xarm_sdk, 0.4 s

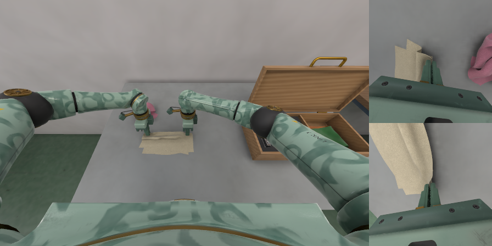R 462 -15 30, -17 -1 -99, 99 1 -17, 3. L 462 196 28, -16 0 -99, 99 0 -16, 2. Base. Head 0 54. Camera 124 0 591, 58 0 -81, 0 -100 0
right.set_servo_cartesian([462.2, -15.1, 30.5, -170.4, 0.2, 90.7])
right.set_gripper_position(24)
left.set_servo_cartesian([462.0, 196.3, 27.9, -170.8, 0.0, 89.8])
left.set_gripper_position(17)
base.move(0.0, 0.0, 0.0)
head.move(0.1, 54.4)

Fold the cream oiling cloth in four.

right.set_servo_cartesian([469.6, -14.9, 24.9, -170.2, 0.2, 90.6])
right.set_gripper_position(44)
left.set_servo_cartesian([469.0, 196.6, 22.3, -170.5, 0.0, 89.7])
left.set_gripper_position(0)
base.move(0.0, 0.1, 0.0)
head.move(0.0, 54.4)
